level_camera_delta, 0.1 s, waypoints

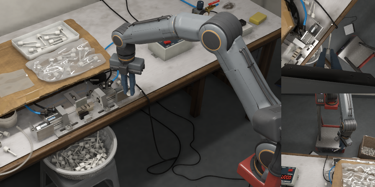R -8 1255 1420, 7 100 0, 93 -7 -35, 18. Camera 1383, 2 67 75, 100 -3 0

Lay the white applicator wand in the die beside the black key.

R455510464501460504494
